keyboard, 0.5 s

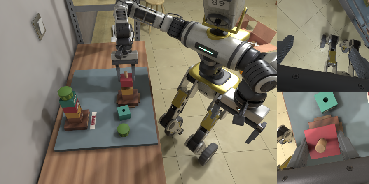R -67 581 638, 2 94 -34, -100 0 -6, 52. L 278 511 330, 0 100 0, -66 0 75, 110. Camera 742, -2 73 69, 100 2 0

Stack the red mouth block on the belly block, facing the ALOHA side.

R> f17 x10
